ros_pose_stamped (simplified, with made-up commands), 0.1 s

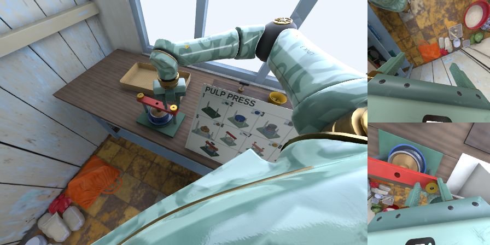R 474 -148 150, -1 0 -100, -36 -93 0, 40. L 327 553 330, 0 0 -100, 0 100 0, 110. Base. Head -28 58. Camera 154 -33 555, 47 -25 -85, -47 -88 0
right_pose: {position: {x: 0.4739, y: -0.1476, z: 0.1502}, orientation: {x: 0.983, y: -0.186, z: -0.004, w: 0.001}}
right_gripper: {position: 0.0404}
left_pose: {position: {x: 0.3266, y: 0.5527, z: 0.3305}, orientation: {x: 0.000, y: -1.000, z: 0.000, w: 0.002}}
left_gripper: {position: 0.1100}
base: {forward: 0.0000, left: 0.0000, turn_left: 0.000}
head: {pan: -0.490, tilt: 1.012}

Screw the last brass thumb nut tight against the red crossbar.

right_pose: {position: {x: 0.4502, y: -0.1336, z: 0.1507}, orientation: {x: 0.983, y: -0.186, z: -0.006, w: 0.001}}
right_gripper: {position: 0.0397}
left_pose: {position: {x: 0.3260, y: 0.5534, z: 0.3302}, orientation: {x: 0.000, y: -1.000, z: 0.000, w: 0.001}}
head: {pan: -0.487, tilt: 1.012}
